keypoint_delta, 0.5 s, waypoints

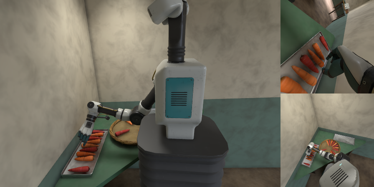R -389 623 840, -40 91 -4, 7 -2 -100, 19, tips 15 23 124, 15 71 125, 7 43 74, -10 40 66, -22 39 60. Base. Camera 717, -2 34 94, 100 5 0

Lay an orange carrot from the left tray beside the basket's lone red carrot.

R466525467502498518494500509t500500500i500500500m500500500l500500500 B500500500
